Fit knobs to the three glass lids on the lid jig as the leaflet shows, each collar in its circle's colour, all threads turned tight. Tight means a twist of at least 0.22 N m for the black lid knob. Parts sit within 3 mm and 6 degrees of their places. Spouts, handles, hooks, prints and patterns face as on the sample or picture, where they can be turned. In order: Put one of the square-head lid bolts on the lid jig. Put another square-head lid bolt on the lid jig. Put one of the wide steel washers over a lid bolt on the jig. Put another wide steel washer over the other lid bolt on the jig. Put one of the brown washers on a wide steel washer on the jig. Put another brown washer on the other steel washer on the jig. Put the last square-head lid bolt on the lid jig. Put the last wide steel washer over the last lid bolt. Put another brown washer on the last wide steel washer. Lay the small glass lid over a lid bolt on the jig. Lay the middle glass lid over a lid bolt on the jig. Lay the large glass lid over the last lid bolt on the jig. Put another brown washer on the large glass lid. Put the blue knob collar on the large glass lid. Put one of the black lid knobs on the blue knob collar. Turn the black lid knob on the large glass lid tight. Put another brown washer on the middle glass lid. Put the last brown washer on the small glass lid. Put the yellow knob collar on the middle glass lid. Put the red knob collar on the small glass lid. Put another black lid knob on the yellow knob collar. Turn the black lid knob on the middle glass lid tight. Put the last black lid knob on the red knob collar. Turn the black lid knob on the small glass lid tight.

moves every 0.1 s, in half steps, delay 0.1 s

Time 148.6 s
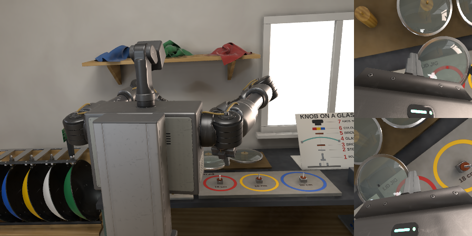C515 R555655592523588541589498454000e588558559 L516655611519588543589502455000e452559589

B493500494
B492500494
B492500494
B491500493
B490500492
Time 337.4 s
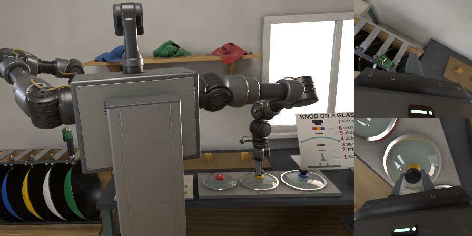C515 R588659572500600500549500587038e615556529 L380585608482571568597500525000e341517535

R500500500500608500500
R500500500500608500500
R498500499500606500500
R498500499500606500500
R498500499500608500500
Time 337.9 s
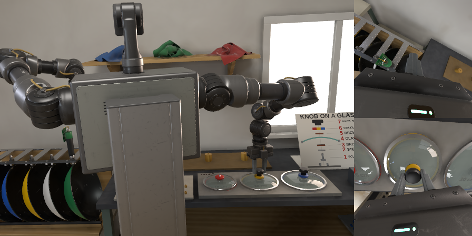C515 R588659572500600500599500514038e615556529 L380585608482571568597500525000e341517535

R498500499500608500500
R498500499500606500500
R498500499500606500500
R498500499500608500500
R498500499500608500500
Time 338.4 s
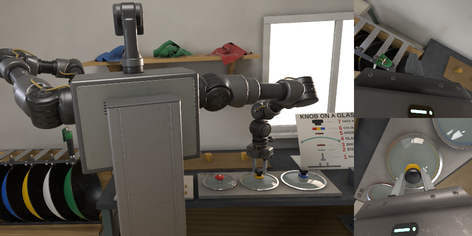C515 R588659572500600500564500423038e615556528 L380585608482571568597500525000e341517535

R500500500500604500500
R500500500499586502500
R500500500499564502500
R498500499500552500500
R498500499500550500500
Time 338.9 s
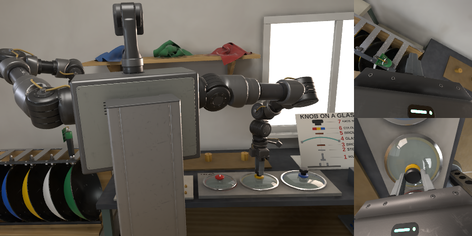C515 R588659572500600500505500400038e615556528 L380585608482571568597500525000e341517535

R498500499500548500500
R498500499500550500500
R498500499500548500500
R500500500500548500500
R500500500500550500500
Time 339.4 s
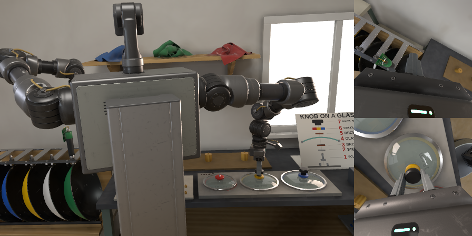C515 R588659572500600500464500407038e615556528 L380585608482571568597500525000e341517535

R500500500500550500500
R500500500500550500500
R500500500500548500500
R500500500500538500500
R500500500500526500500
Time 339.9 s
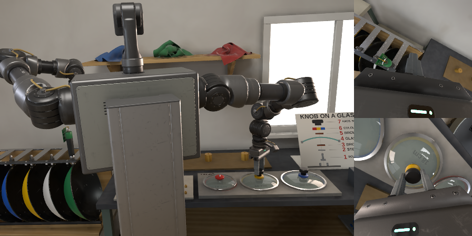C515 R588659572500600500430500429038e615556528 L380585608482571568597500525000e341517535

R500500500500520500500
R500500500500496500500
hold
hold
hold
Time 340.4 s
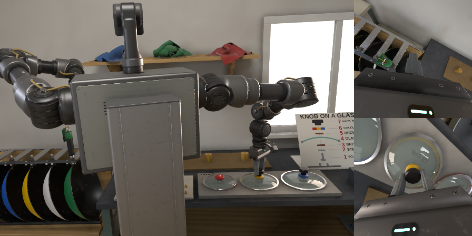C515 R588659572500600500427500431038e615556528 L380585608482571568597500525000e341517535

hold
R500500500500500500512
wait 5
R500498500
R500494500
R500488500
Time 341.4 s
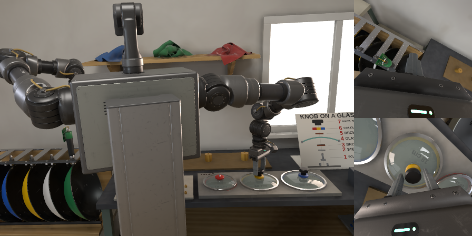C515 R588659572500600500427500431050e615556528 L380585608482571568597500525000e341517535

R498482499
R494476499
R481474500500494500500
R464476502500488500500
R442482503500482500500
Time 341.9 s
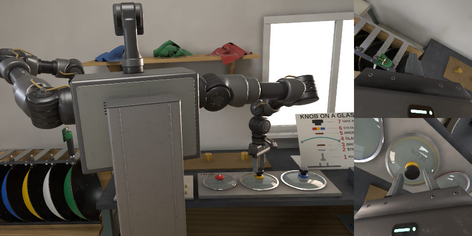C515 R587654572500600500428500430050e616554528 L380585608482571568597500525000e341517535

R422486505500476500500
R401494506500468500500
R386498507500464500500e459568562
R380502506500462500500e448552579
R382500507498462499500e439528594
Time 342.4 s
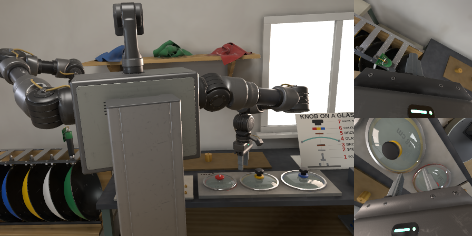C515 R567651573500600500446500416050e610566536 L380585608482571568597500525000e341517535

R382500507497462501500e431510601
R379500507500460500500e420500606
R379500507500462500500e413496604
R378500506500460500500e399494603
R378498506499460502500e392484596
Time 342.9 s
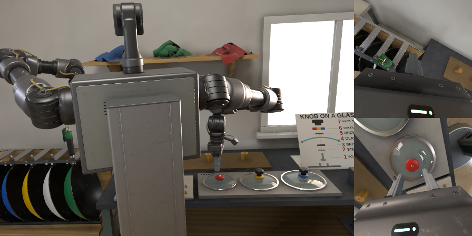C515 R537652575500600500476500403050e593569561 L380585608482571568597500525000e341517535

R377500503499460502500e380474592
R379500504500462500500e373466585
R380500506500462500500e364458575
R379498507500462500500e360454563
R379498507500462500500e362462548
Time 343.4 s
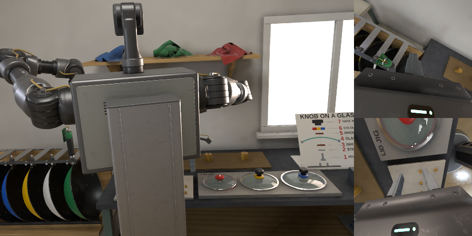C515 R504652577501600500513500401050e555560586 L380585608482571568597500525000e341517535

R378500506499460502500e361468534
R376500505499460502500e366474522
R380500506500462500500e374484511
R378500506500462500500e378494502
R380502506500462500500e383500493
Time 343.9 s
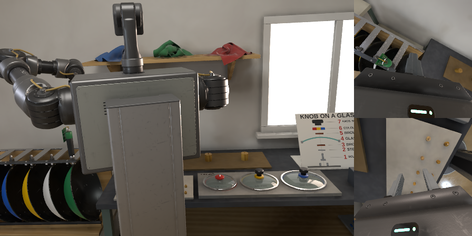C515 R474652579501600500545500411050e522555592 L380585608482571568597500525000e341517535

R382508507499462502500e387502486
R383516505499462502500
R392526505502464501500
R407532503502470501500e413532469
R425532504502476501500
